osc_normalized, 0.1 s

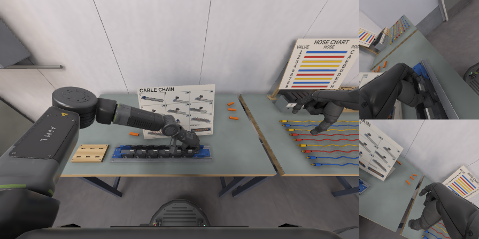R 328 -404 336, 0 0 -100, 100 0 0, 50, tips 15 3 124, 15 91 125, 7 44 74, -10 40 66, -22 39 59. L 378 -60 39, 0 1 -100, -3 100 1, 21, tips 15 -22 124, 15 -72 125, 6 -44 69, -10 -40 63, -22 -40 55. Base. Head 0 48. Camera 70 -3 626, 67 0 -74, 0 -100 0

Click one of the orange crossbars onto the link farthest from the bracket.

[0.000, 0.000, 0.000, 0.000, 0.000, 0.000, -0.03, 0.000, 0.000, 0.000, 0.000, 0.000, 0.000, 0.000, 0.000, 0.000, 0.000, 0.000, 0.000, 0.000, 0.000, 0.000, 0.000, 0.006, 0.006, 0.000, 0.000, 0.000, 0.57, 0.000, 0.000, 0.000, 0.000, 0.000, 0.000, 0.000, 0.000, 0.000, 0.000, 0.000, 0.000, 0.001, 0.003, 0.007, 0.000, 0.000, 0.000, 0.000, 0.000]
